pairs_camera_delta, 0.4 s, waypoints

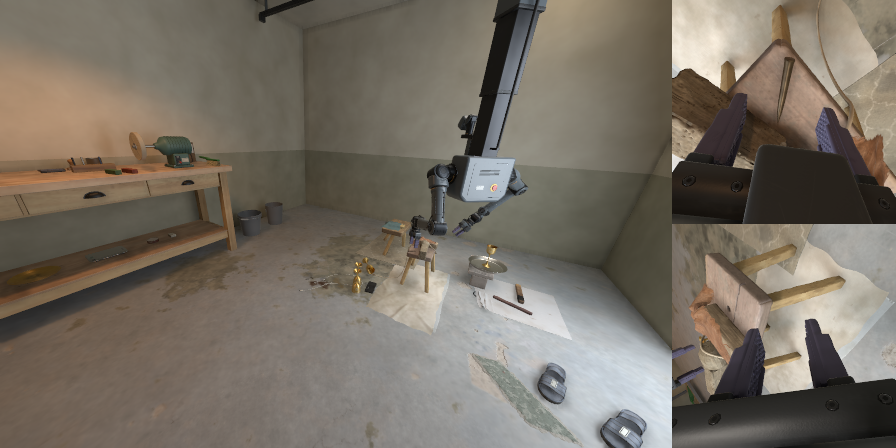R 1066 82 1999, -68 65 34, 73 60 32, 40. L 633 168 1828, -2 93 37, -14 -37 92, 69. Base. Camera 1156, 3 -93 -36

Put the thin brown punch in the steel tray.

R: position x=+0 y=+0 z=+0 | L: position x=-10 y=+50 z=+17 rotation rx=-0.2 ry=-0.6 rz=+0.2 grip=-39 | base forward=+0 left=+0 turn_left=+0.0
